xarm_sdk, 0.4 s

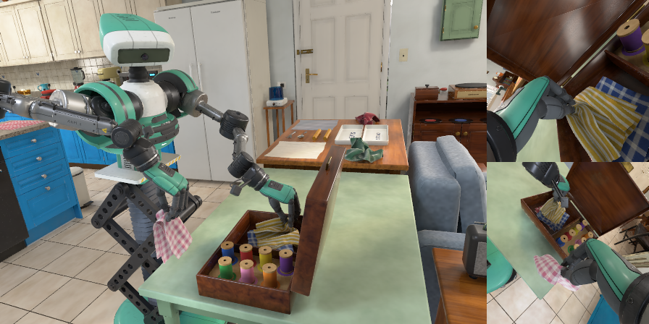R 342 -357 196, -24 -1 -97, 91 34 -23, 0, tips 15 38 125, 22 51 126, 4 49 125, -13 47 122, -28 49 109. L 575 -115 63, 17 15 -97, -99 6 -16, 0, tips 15 -40 126, 23 -53 126, 4 -50 126, -13 -48 122, -27 -49 109. Base. Camera 810 -987 564, -37 87 -32, 93 36 -9
right.set_servo_cartesian([342.2, -357.2, 196.3, -166.9, -4.2, 109.5])
right.set_gripper_position(0)
right.move_thumb(14.9, 38.0, 124.6)
right.move_index(21.9, 51.0, 125.7)
right.move_middle(4.0, 49.2, 125.2)
right.move_ring(-12.9, 47.0, 121.8)
right.move_little(-28.0, 48.9, 108.7)
left.set_servo_cartesian([575.0, -114.7, 63.4, -170.8, 9.0, -92.0])
left.set_gripper_position(0)
left.move_thumb(15.4, -40.4, 125.9)
left.move_index(23.0, -52.7, 126.3)
left.move_middle(3.7, -49.7, 125.7)
left.move_ring(-13.0, -47.5, 121.6)
left.move_little(-27.2, -49.3, 109.1)
base.move(0.0, 0.0, 0.0)

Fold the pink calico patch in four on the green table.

right.move_thumb(16.5, 50.4, 121.0)
right.move_index(20.3, 43.0, 122.8)
right.move_middle(4.3, 47.1, 124.0)
right.move_ring(-12.9, 47.5, 121.8)
right.move_little(-27.9, 48.8, 108.7)
left.set_servo_cartesian([582.2, -103.2, 54.5, -168.1, 9.8, -88.0])
left.move_thumb(16.1, -57.5, 120.1)
left.move_index(20.7, -41.6, 122.0)
left.move_middle(3.8, -45.5, 123.7)
left.move_little(-27.2, -50.0, 109.1)
base.move(0.0, -0.1, 0.0)
